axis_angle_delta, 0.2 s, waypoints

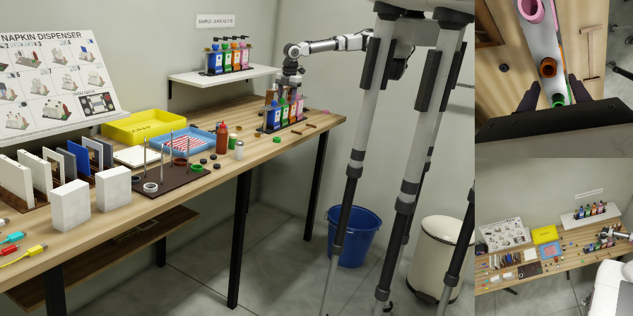R 637 204 115, 0 0 -100, -83 -56 0, 56. Base. Camera -1062 1085 581, 86 -34 -38, -33 -94 8

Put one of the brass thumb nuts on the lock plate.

position: 0.0 0.0 1.4; rotation: 0.53 -0.85 0.04 0.1
base: 0.0 0.0 0.0
